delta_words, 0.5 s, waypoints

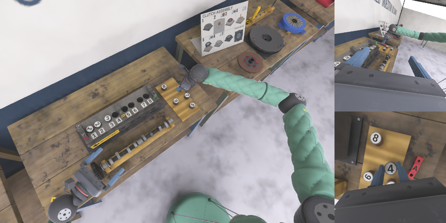R 151 912 568, -34 93 16, 44 0 90, 34. L -166 708 92, 63 7 77, 78 -3 -63, 110. Base. Camera 983, 7 91 40, 100 -8 0

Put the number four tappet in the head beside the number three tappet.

R left 126 up 124 near 74 ccw 24 close 8 L left 1 near 1 tipaway 0 B500500500
